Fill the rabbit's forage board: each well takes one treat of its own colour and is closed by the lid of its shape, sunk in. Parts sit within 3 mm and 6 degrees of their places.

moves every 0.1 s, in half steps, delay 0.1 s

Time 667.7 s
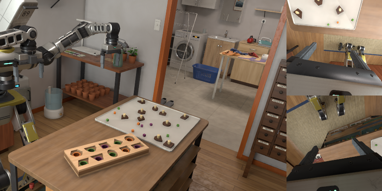C521 R378610540500600500562500578110e341569480 L465602611500600500438500422110e416562661

hold
B500500498
B502500493
B503500485
B505500477
B506500470
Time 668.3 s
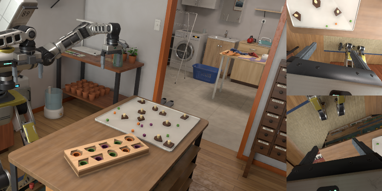C521 R378610538500600500565500576110e339569479 L467602606500600500436500424110e419562659

L500500497 B508500463
B509499457
B510499450
R498500499 B512499444
R498500499 B513500439
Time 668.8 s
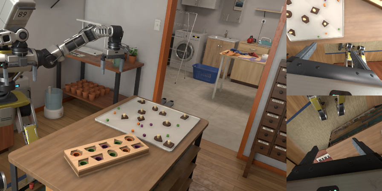C521 R373610526500600500576500565110e327569475 L472602579500600500424500435110e432562641

L501500498 B514500434
B514499429
B515499425
B516499423
B517499420
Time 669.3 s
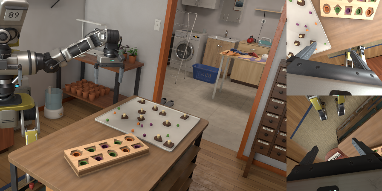C521 R362610510500600500590500543110e305569472 L471602535500600500410500457110e448562606

B517498418
L498500499 B517498416
L498500499 B518499416
B518499416
B517499417
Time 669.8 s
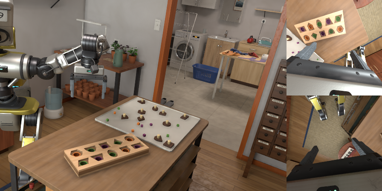C521 R343610495500600500599500513110e277569476 L455602484500600500401500487110e455562560

B517498418
B516499420
B516499423
B515499427
B515499431
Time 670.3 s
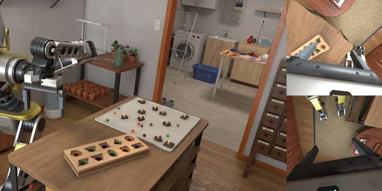C521 R322610486500600500599500483110e253569488 L426602443500600500401500517110e448562514

B513499435
B512499440
B511499446
L502500501 B510500452
B509500458
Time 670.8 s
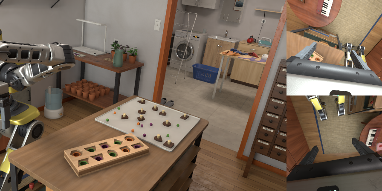C521 R305610484500600500592500461110e238569503 L396602419500600500408500539110e433562482

B507500465
B506500473
L502498501 B504500480
B503500487
R503500500 L502500501
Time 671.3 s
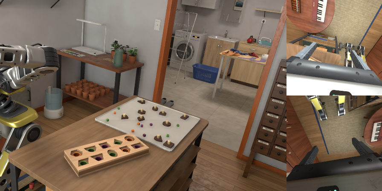C521 R297610485500600500587500451110e231569511 L380602410500600500413500549110e423562467

L502500501 B496500499
B489500499
B480500498
B471500497
B463500496
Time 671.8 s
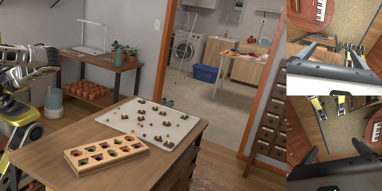C521 R299610490500600500587500450110e233569516 L382602414500600500413500549110e424562469

B456500496
B450500496
B444500495
B439501494
B435501494
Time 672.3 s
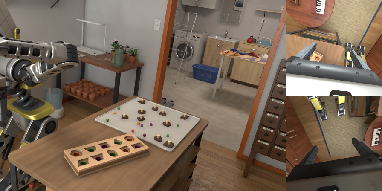C521 R311610513500600500586500449110e245569539 L393602437500600500414500551110e435562489

B432500494
B430500494
B430500493
B430501493
B432501494
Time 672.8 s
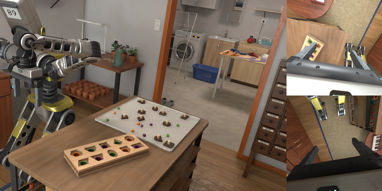C521 R329610546500600500585500447110e263569573 L409602468500600500415500553110e452562519

B434500494
B438500494
B442500495
B448500496
B455500496
